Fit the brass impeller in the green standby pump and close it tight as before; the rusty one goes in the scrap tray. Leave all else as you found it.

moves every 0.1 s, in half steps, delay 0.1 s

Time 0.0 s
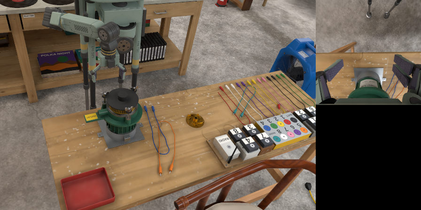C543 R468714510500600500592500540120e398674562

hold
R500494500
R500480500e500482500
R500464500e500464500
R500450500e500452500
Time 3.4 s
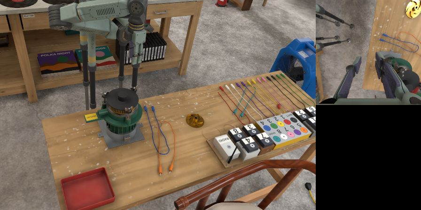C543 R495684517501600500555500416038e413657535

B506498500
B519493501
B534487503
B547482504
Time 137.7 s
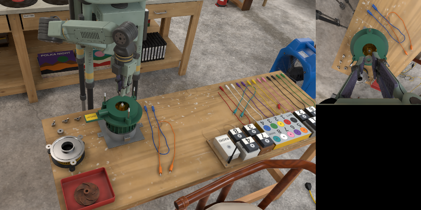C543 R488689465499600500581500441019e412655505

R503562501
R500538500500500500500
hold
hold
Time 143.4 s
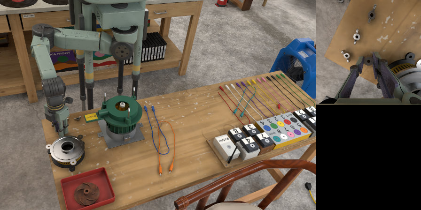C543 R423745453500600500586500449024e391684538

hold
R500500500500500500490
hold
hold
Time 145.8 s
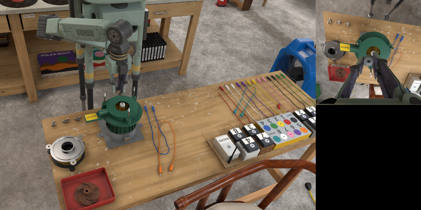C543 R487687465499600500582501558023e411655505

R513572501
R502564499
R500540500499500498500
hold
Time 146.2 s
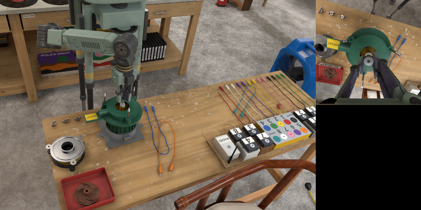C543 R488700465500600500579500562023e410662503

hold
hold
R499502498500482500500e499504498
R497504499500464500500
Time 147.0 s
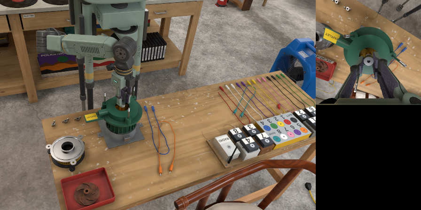C543 R488702465500600500562500579023e409667501

hold
hold
R498502501500548500500
R498502501500596500500e499448532
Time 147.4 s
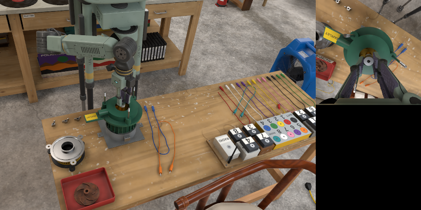C543 R488702465500600500570500572023e409665502

R500500500500622500500
R500500500500626500500e503458525
R500500500500626500500e502484510
R500500500500624500500e502490506
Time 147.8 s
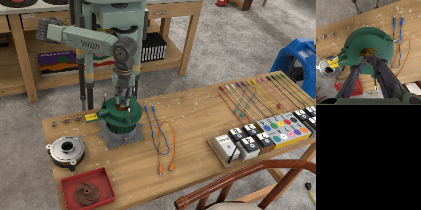C543 R488702465500600500600500504023e409657507

R499500498500624500500e501496502
R499500498500622500500e500500500
R499500498500622500500e501496502
R499500498500624500500e501498502
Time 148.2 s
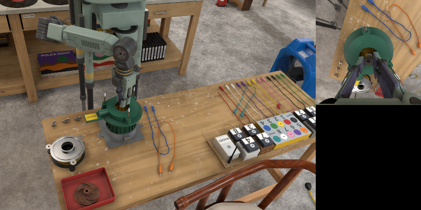C543 R488702465500600500560500420023e410656508

R499500498500626500500e500506496
R499500498502624499500e500508494
R499500498502624499500e500498500
R499500498500624500500e501496502
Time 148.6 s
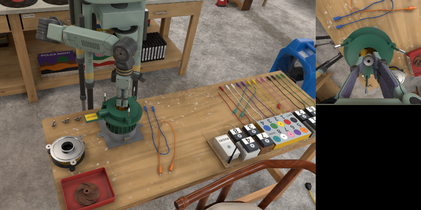C543 R488702465500600500475500403023e409656507

R497500497501622502500e502500499
R497500497501624502500e500508494
R497500499501622502500e499502498
R497500499500626500500e500500500
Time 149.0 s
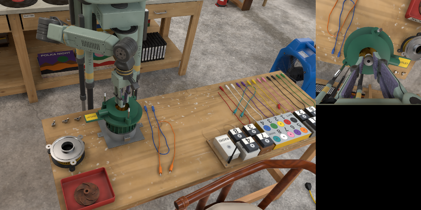C543 R488702465500600500410500456023e410657507

R497500499500626500500e500500500
R497500499500624500500e501496502
R497500499500622500500e500494504
R497500499500624500500e501500502
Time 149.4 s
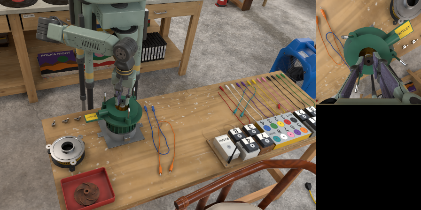C543 R488702465500600500409500541023e410656508

R496500500502624499500e499510496
R497498499502624499500e499504498
R498498501501624502500e500498500
R498498501501618502515e501492504
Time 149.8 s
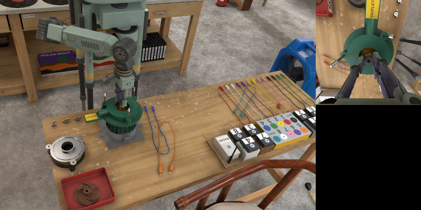C543 R488702465500600500472500596023e410656507

R498498501501580502500
R498500501500526500500
R500500500500458500500
R500500500500406500500e494554468
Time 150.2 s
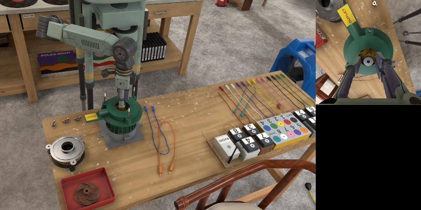C543 R488702465500600500496500600038e409656507

R502500499500380500500e496554467
R500502500500374500500e498536479
R500500500500374500500e500506496
R500500500500374500500e501494502
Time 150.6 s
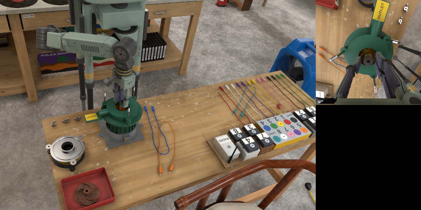C543 R488702465500600500428500570038e409664503

R500500500500376500500e500500500
R500500500500378500500e499502498
R500500500500376500500e499498503
R500500500500374500500e500498500
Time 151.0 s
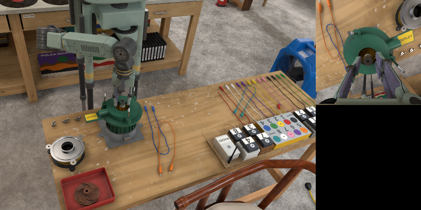C543 R488702465500600500401500490038e409664503

R500502500500374500500e499504498
R500500500499374498500e499498503
R500500500500374500500e499498503
R500498500500376500500e499504498
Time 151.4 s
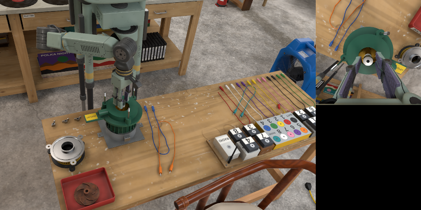C543 R488702465500600500446500416038e409664503

R500500500500378500500e500500500
R500500500500376500500e499496503
R500500500500374500500e498500501
R500500500500374500500e499504498
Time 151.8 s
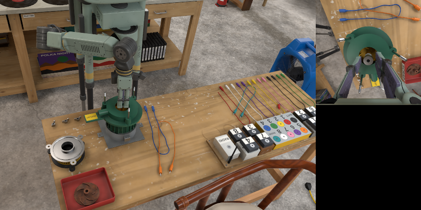C543 R488702465500600500530500405038e409663503

R500500500500374500500e499498503
R500500500500374500500e498500501
R500500500500374500500e499504498
R500500500500376500500e499498503
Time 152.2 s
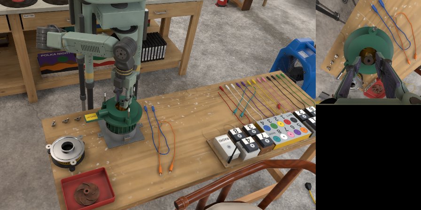C543 R488702465500600500597500474038e409664503

R500500500500376500500e499498503
R500500500500376500500e499508496
R500500500500376500500e500530483
R500500500500384500478e500518489
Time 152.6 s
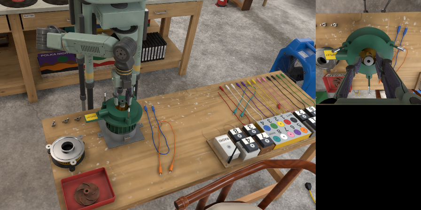C543 R488702465500600500587500549038e409664503

R500500500500424500500e500500500
R500500500500466500500
hold
hold
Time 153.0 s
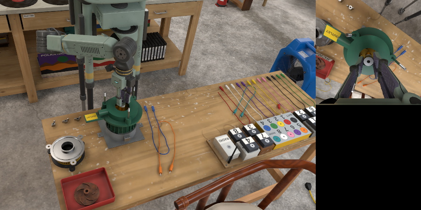C543 R488702465500600500556500583024e409666501

hold
hold
hold
R500500500500550500490
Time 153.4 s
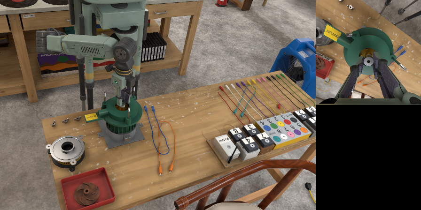C543 R488702465500600500557500582023e409667501

R500500500500598500500e501446532
R500500500500622500500
R499500498500624500500e503460525
R499500498500626500500e504482509
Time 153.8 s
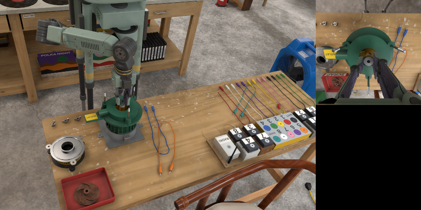C543 R488702465500600500598500520023e409657507

R499500498500624500500e501498502
R499500498500626500500e500500500
R499500498500626500500e501504497
R499500496501626502500e501500497
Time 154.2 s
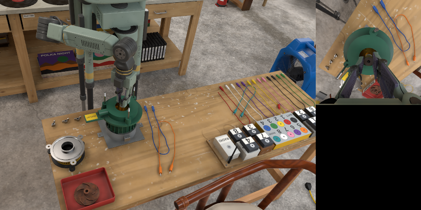C543 R488702465500600500584500446023e409656508

R499500496501626502500e503494501
R499500496501626502500e500498500
R497500497498626501500e499508496
R497500497501622502500e499506496
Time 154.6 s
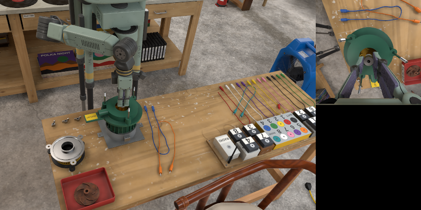C543 R488702465500600500511500401023e410656508

R497500497501624502500e501496502
R497500499501624502500e501496502
R497500499501626502500e500500500
R497500499501626502500e499506496
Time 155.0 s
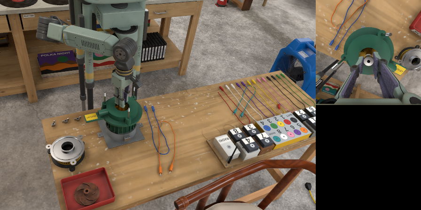C543 R488702465501600500423501436023e410656508

R496500500501626502500e500500500
R496500500501626502500e499502498
R496500500501628502500e500500500
R496500501501626502500e501496502
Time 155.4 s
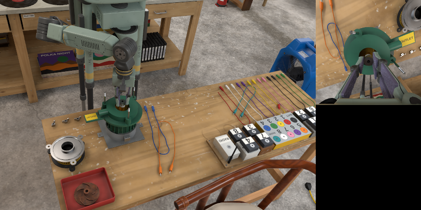C543 R488703465501600500402501519023e409656507

R498500501501626502500e501496502
R498500501503622501500e500504496
R498500501503624501500e500508494
R498500501503624501500e500498500
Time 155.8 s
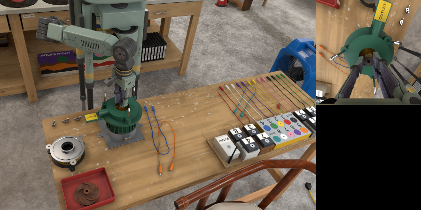C543 R488703465500600500453500588023e409657507

R498500501501618502515e501496502
R498500501501578502500
R500500500502526499500e500506496
R500500500502458499500
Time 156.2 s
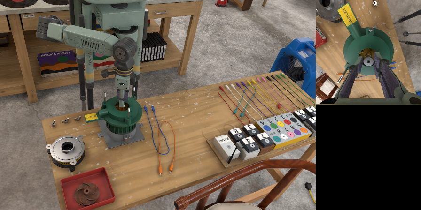C543 R488703465500600500507500600033e410656508

R500500500500408500500
R500500500500382500500e499540475
R500500500500376500500e501522485
R500500500500374500500e502508493
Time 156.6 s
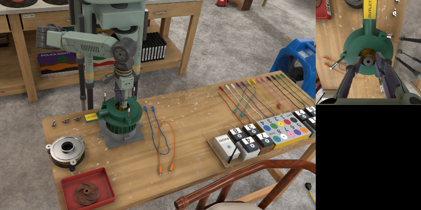C543 R488702465500600500437500578038e409663503

R500500500500374500500e500498500
R500502500500376500500e502498499
R500500500500376500500e499502498
R500500500499376498500e500502500
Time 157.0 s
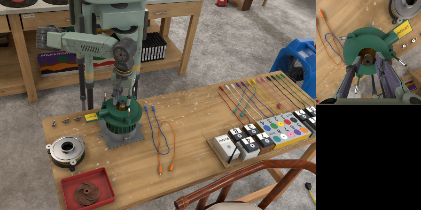C543 R488703465500600500401500511038e409663503

R500500500499376498500e500496504
R500500500500374500500e500500500
R500500500500374500500e501500497
R500500500500374500500e499496503
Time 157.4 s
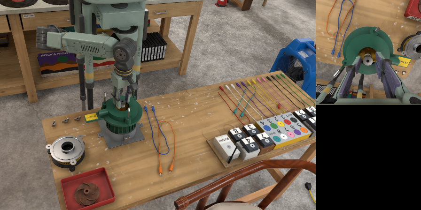C543 R488703465500600500428500431038e409664503

R500500500500374500500e497498503
R501500502499374498500e501506497
R500500500499376498500e499500503
R500500500500376500500e499496503
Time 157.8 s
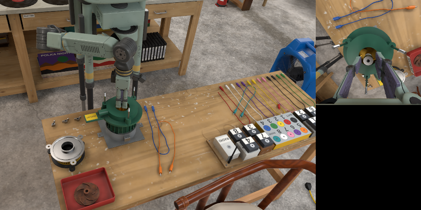C543 R488703465500600500519500402038e409664503

R500500500500376500500e501502497
R500500500500376500500e499504498
R500500500500374500500e499498503
R500500500500374500500e498500501
